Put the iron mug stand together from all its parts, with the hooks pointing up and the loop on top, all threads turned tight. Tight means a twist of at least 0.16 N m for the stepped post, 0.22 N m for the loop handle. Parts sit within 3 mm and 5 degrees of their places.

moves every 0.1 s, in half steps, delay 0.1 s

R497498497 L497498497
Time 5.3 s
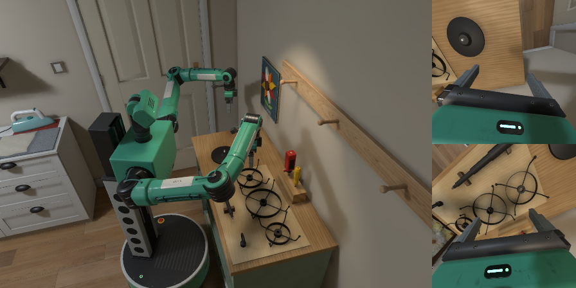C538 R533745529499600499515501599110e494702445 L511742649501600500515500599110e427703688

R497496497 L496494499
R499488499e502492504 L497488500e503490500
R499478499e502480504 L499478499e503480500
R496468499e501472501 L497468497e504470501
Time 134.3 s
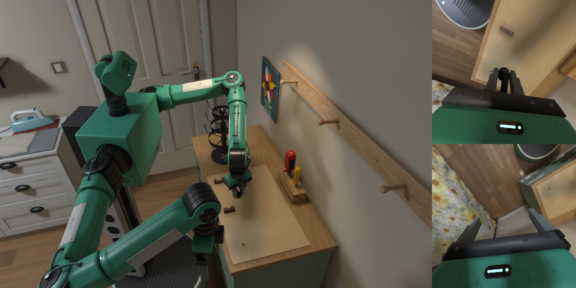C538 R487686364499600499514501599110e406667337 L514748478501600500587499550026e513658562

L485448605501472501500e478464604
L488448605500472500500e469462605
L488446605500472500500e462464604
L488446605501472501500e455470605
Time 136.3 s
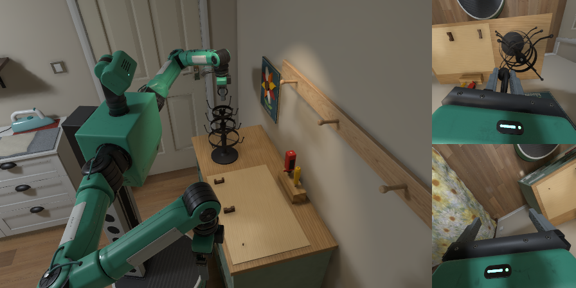C538 R487686364499600499514501599110e406667337 L501691593501600499500501600026e440663656

L492560568501482501500
L495582536501492501500
L496568513501496501500
L497544503
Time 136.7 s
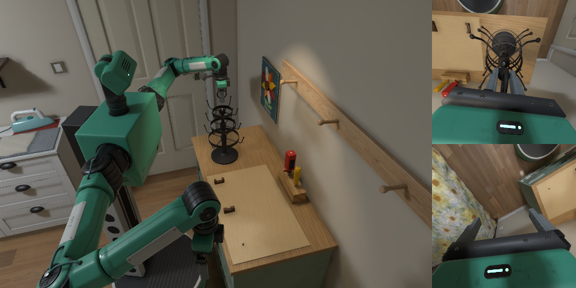C538 R487686364499600499514501599110e406667337 L500705605501600500489500599026e429676659

L497526500
L496514502
hold
L497500500
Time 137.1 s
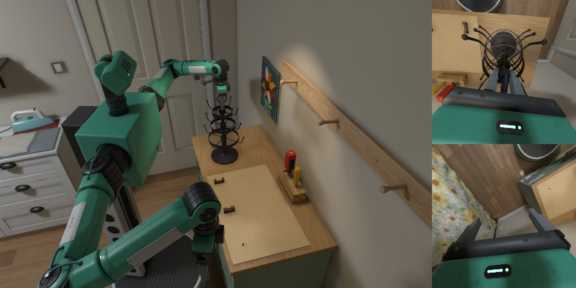C538 R487686364499600499514501599110e406667337 L500710605501600500488500599026e427678659

hold
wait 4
L496498499
hold
hold
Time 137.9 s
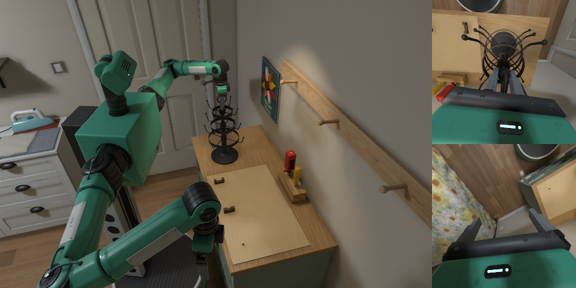C538 R487686364499600499514501599110e406667337 L500710605501600500488500599026e427678660

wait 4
L499500499
L497504497
L497506497
L497508500
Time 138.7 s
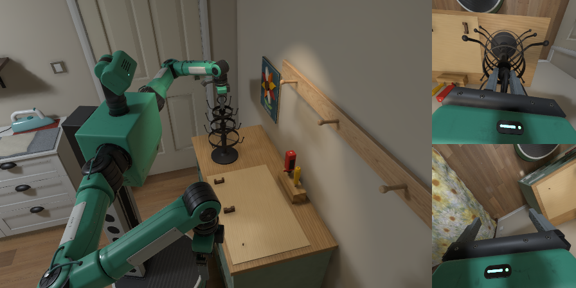C538 R487686364499600499514501599110e406667337 L499711605501600500488500599026e427678660

L497508500
L497508500
L497508500
L497508500
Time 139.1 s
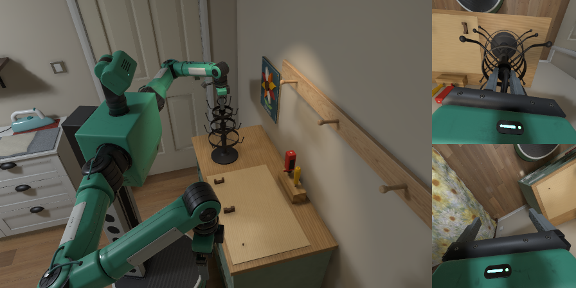C538 R487686364499600499514501599110e406667337 L499713605501600500488500599026e426679660

L497506500
L497504500
L497502500
hold
hold
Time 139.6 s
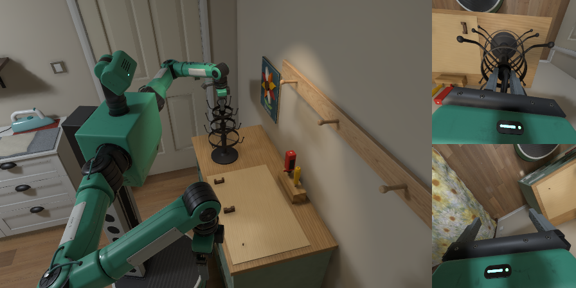C538 R487686364499600499514501599110e406667337 L499715605501600500488500599026e426679660

L497504500500548500500
L497504500500598500500
L499504499499612499500
L499504499500614500500
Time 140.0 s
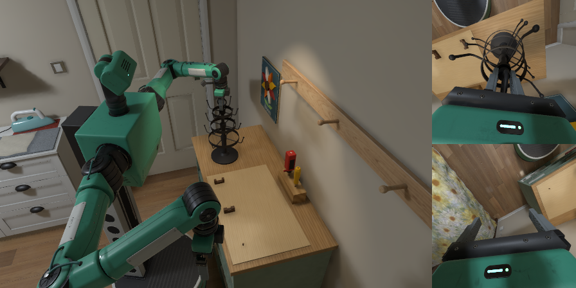C538 R487686364499600499514501599110e406667337 L499715605501600500535500594026e426679660

L499504499500614500500
L497504497499614501500e501502499
L497504497499614501500
L497504497499608501531
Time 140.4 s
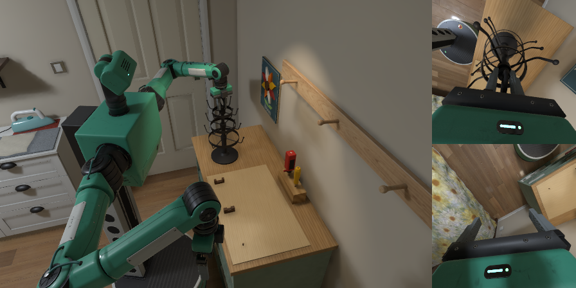C538 R487686364499600499514501599110e406667337 L500715605501600500594499534026e426678660

L497500497500566500500
L497490497500522500500
L497470500
L499456501
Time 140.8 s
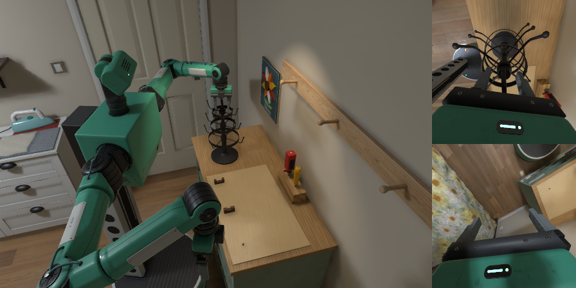C538 R487686364499600499514501599110e406667337 L499714604500600500600500494057e426678660

L497460500
L497472500
L497484500
hold
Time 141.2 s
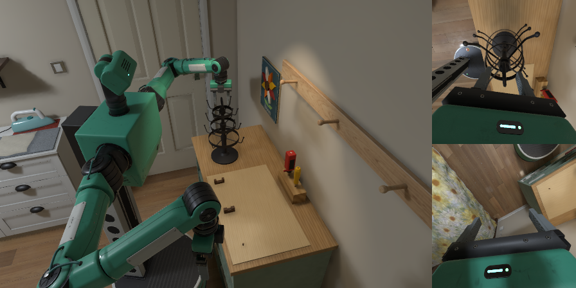C538 R487686364499600499514501599110e406667337 L499706605500600500600500494057e428676659

hold
hold
L488498489500492500500
L476496476500484500500
L469496469500478500500
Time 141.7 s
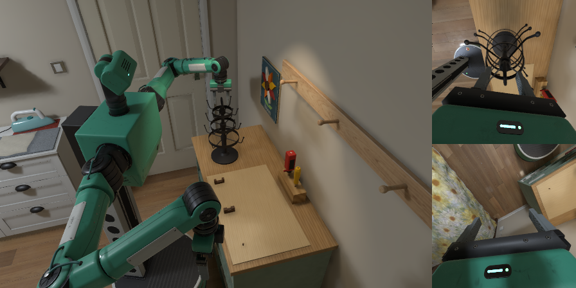C538 R487686364499600499514501599110e406667337 L499706604500600500600500497057e428676659

L462498471500474500500
L457498482500472500500e487518499
L456498498500472500500
L462498514500472500500
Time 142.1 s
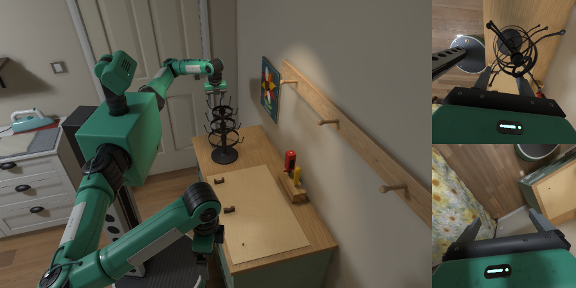C538 R488686364499600499514501599110e406667337 L491706598500600500599500516057e427678660

L472498528500472500500
L492500536500472500500
L510500536500472500500
L528500528500472500500
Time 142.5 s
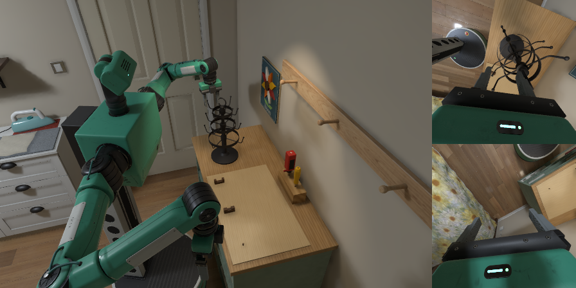C538 R487686364499600499515501599110e406667337 L486705603501600500593499537056e420684660

L540500518501472501500
L545500501501472501500
L545500484500472500500
L537498469501472499500
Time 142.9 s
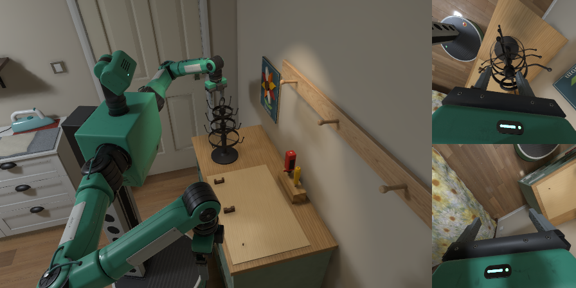C538 R487686364499600499514501599110e406667337 L494706606500600500583500556056e424680660

L524498456501472499500
L506498452500472497500
L489498452499472499500
L473498462500472500500
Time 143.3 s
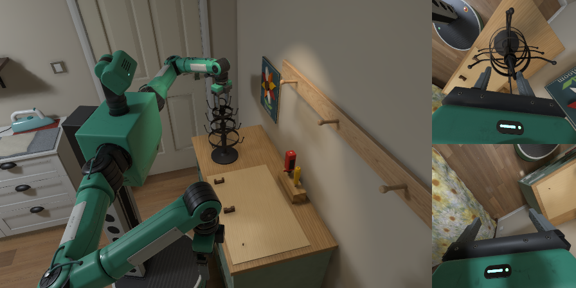C538 R488686364499600499514501599110e406667337 L500706598500600501568499573057e433672659

L463498475500472500500
L462496495499472499500
L462498512499472499500
L473498527500472500500
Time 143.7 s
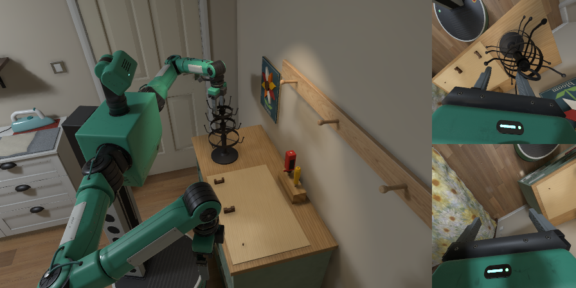C538 R487686364499600499514501599110e406667337 L494706592501600501550499586057e432673659

L488498537500472500500
Re501500499 L508500542499472501500e486520501
L523500540501472501500
L539500528501472501500
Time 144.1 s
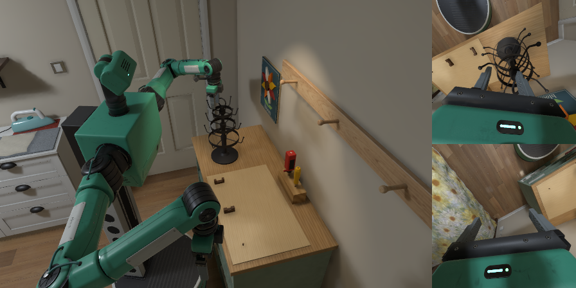C538 R487686364499600499515501599110e406667337 L491706599501600500531500595056e426678660

L549500515500472500500
L549500496501472499500
L544498481501472499500
L533498467501472499500
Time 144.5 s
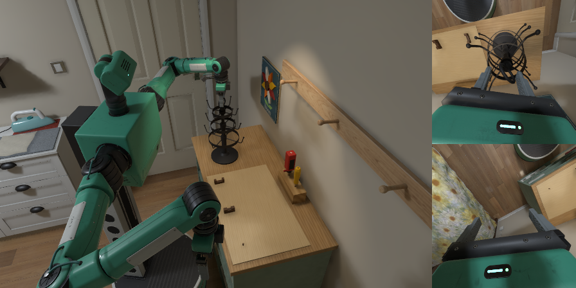C538 R487686364499600499514501599110e406667337 L501706602500600500509500600057e431674659

L517498458500472500500
L498498458499474499500
L483498463499474499500
L469498474500472500500
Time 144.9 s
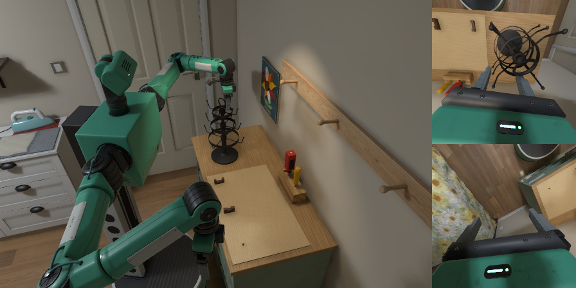C538 R488686364499600499514501599110e406667337 L506706594500600501487499599057e440667657

L463498490500472500500
L462498512500472500500
L467498527500472500500
L482498540500472500500
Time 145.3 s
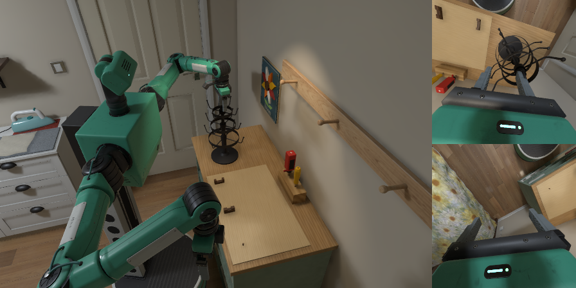C538 R487686364499600499514501599110e406667337 L500706592500600501466499594056e437670658

L494498546500474500500
L499500531500484500500
L499500510500494500500
hold
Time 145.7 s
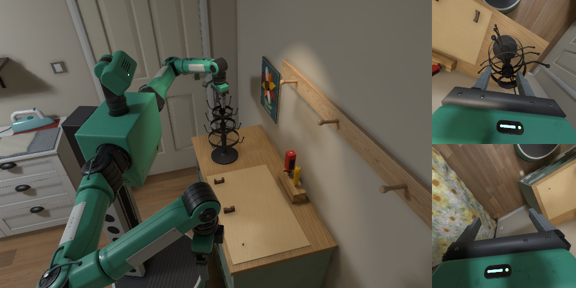C538 R487686364499600499514501599110e406667337 L497706600500600500450500587056e430675659

hold
L499498501
hold
L506498511500494500500
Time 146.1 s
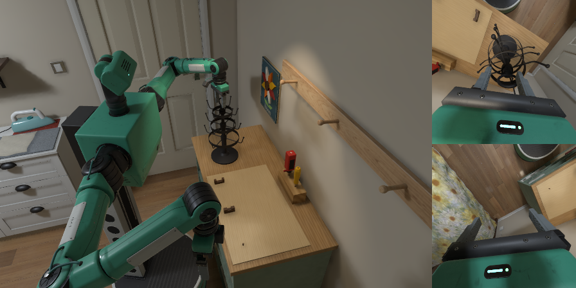C538 R487686364499600499514501599110e406667337 L498706600500600500450500586056e430675659

L522498526500482500500
L538500529500474500500
L546500521501472499500
L548500503501472499500
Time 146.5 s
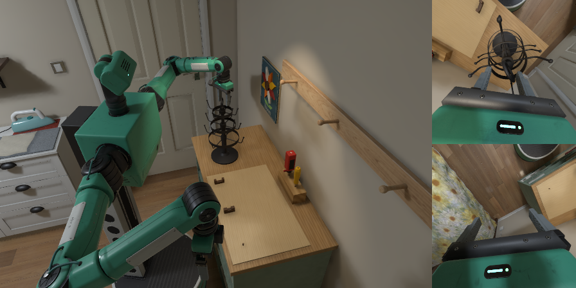C538 R487686364499600499514501599110e406667337 L504706604499600500437500578057e431674659

L540498485501472499500
L528498472501472499500e538466488
Re503504500 L514498464500472500500e531468490
L496498463500472500500
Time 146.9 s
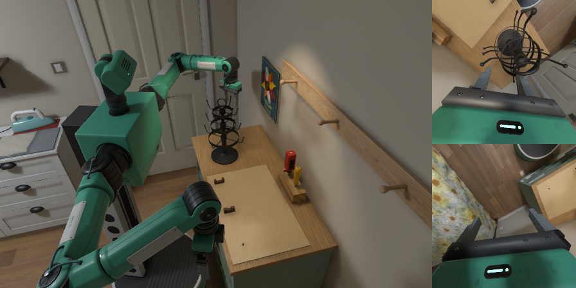C538 R488686364499600499514501599110e406667337 L512706601499600501422499562057e439668657

L479498470501472499500
L465496482500472497500
L456498498499472499500
L458498516499472501500
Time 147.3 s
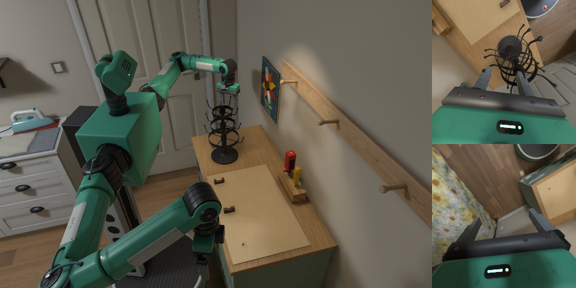C538 R488686364499600499514501599110e406667337 L508706595500600501410500544056e440666657

L465498533499472501500
L478498545500472500500
L492500553500472500500
L506500549501474501500
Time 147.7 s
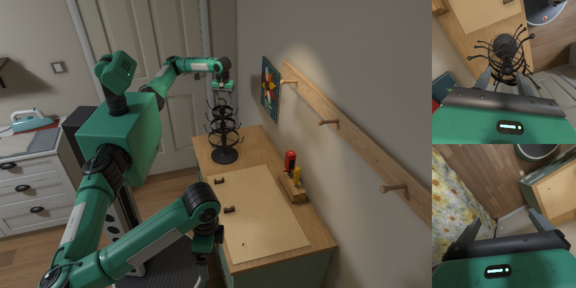C538 R487686364499600499515501599110e406667337 L502706603500600500403500523057e432673659

L517500537501480501500
L518500525500484500500
L516498515501488499500
L503498503501494499500
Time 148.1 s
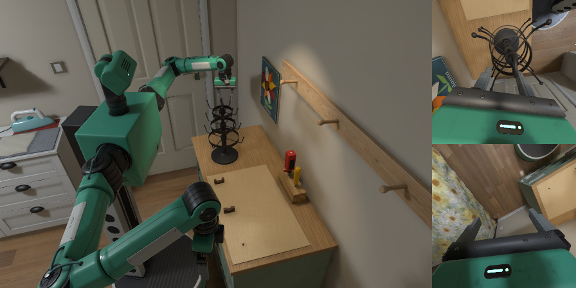C538 R488686364499600499514501599110e407667337 L505706610499600500400499508057e430675659

L484498485
L471498476
L466498475
L475498480500500500460
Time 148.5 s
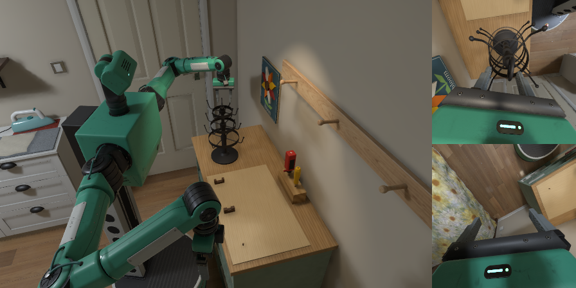C538 R487686364499600499514501599110e406667337 L502706607500600500400500506057e429675659

L487498491500498500460
L496498499500500500460
L497498500500500500475
hold
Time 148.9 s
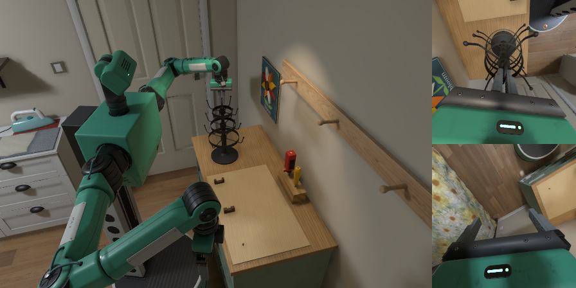C538 R487686364499600499514501599110e406667337 L500706605500600500400500506007e428676659

hold
L500498500500524500500
L500498500499564501500
L497498500499590501500
L497498500500598500500
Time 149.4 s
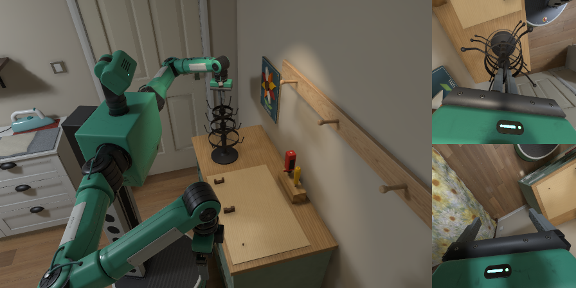C538 R487686364499600499514501599110e407667337 L500706605500600500404499529007e429676659

L499500501500598500500e503504500
L497500500499596501500
L497500500499588501500
L499500501499578499500
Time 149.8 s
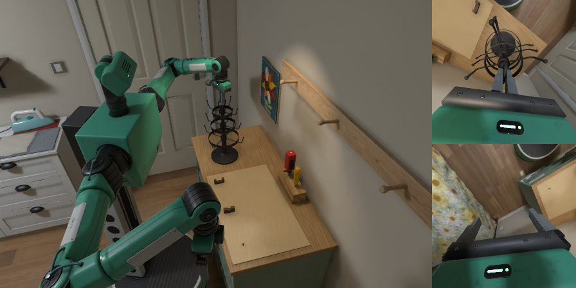C538 R487686364499600499514501599110e407668337 L500706605500600501449499586007e429676659

L497500500499566499500
L497498500500554500500
L499498501500544500500
L499498501500536500500
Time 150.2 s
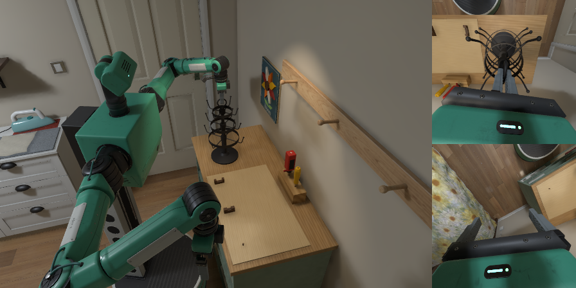C538 R487686364499600499514501599110e407668337 L500706605500600501499499600007e429676659

L497498500500530500500
L496498502500524500500
L497498503500516500500
L499498501500508500500
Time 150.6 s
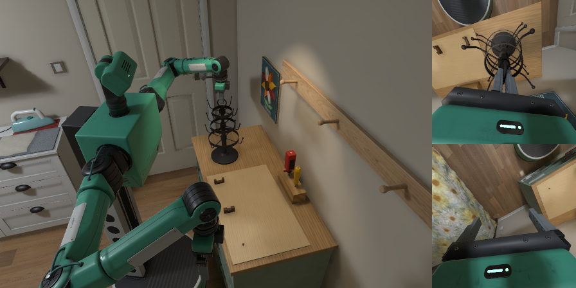C538 R487686364499600499514501599110e407668337 L500706605501600501521499598007e428676659

hold
hold
L496498502500508500500
L496498502500516500500
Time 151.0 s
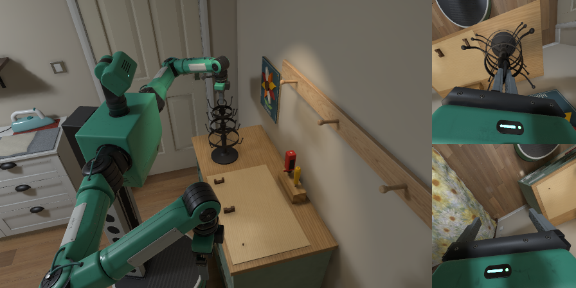C538 R487686364499600499514501599110e407668337 L500706605501600501524499597007e429676659

L499498501500520500500
L499498501500520500500
hold
L497498503500506500500
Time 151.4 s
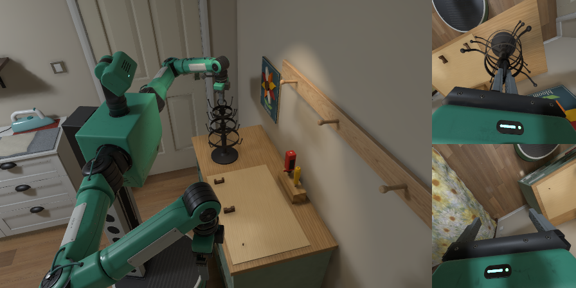C538 R487686364499600499514501599110e407668337 L500706605501600501536499593007e428676659

hold
hold
L496498502500502500537
hold
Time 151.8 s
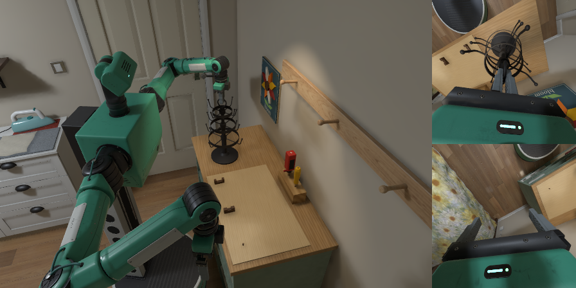C538 R487686364499600499514501599110e407668337 L500706605501600501537499593007e428676659

hold
hold
L500498500
L500488500
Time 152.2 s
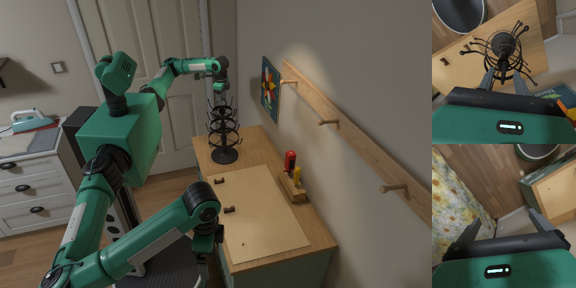C538 R487686364499600499514501599110e407668337 L500706605501600501538499593044e428676659

L497474500
L496450499
L490432496
L471432484
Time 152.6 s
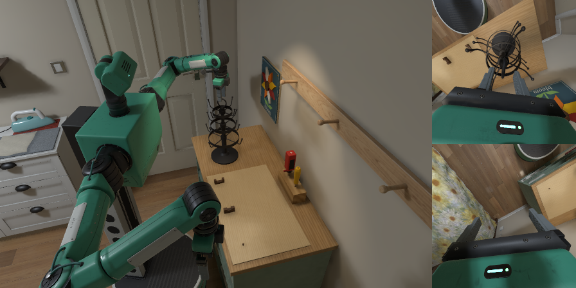C538 R487686364499600499514501599110e407668337 L499698605501600501538499592044e430675659

L452444475
L449466475
L455486478
L459496479
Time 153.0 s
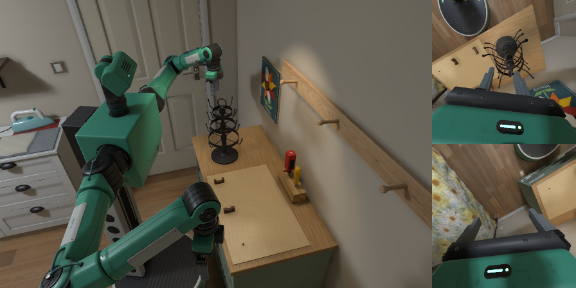C538 R487686364499600499514501599110e407668337 L490688600501600501538499592044e431673659

L464498483
L471496487e494498500
L477496490e497496500
L484498494
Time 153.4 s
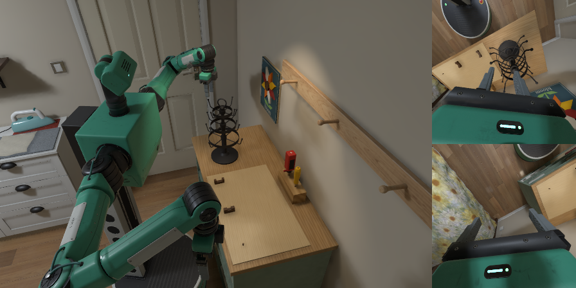C538 R487686364499600499514501599110e407668337 L484687597501600501538499592044e429674659

L491498498
L496498499
hold
hold
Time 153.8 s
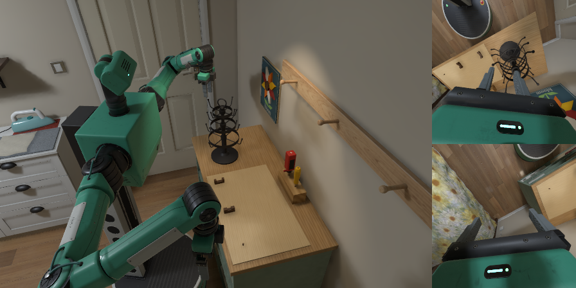C538 R487686364499600499514501599110e407667337 L482687596501600501538499592044e429674659

hold
hold
hold
hold
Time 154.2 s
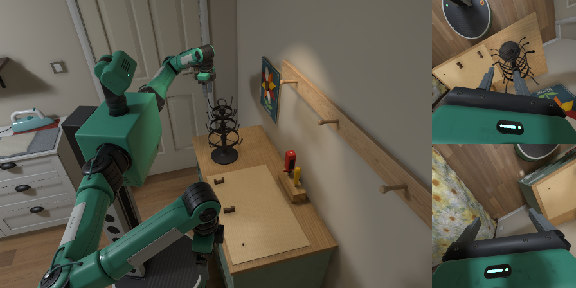C538 R487686364499600499514501599110e407667337 L482687596500600501538499592044e429674659

hold
hold
hold
hold
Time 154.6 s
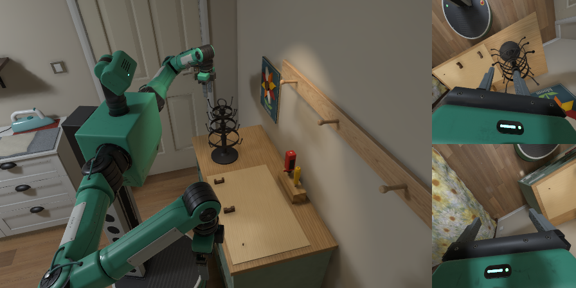C538 R487686364499600499514501599110e407667337 L482687596500600501538499592044e429674659

done
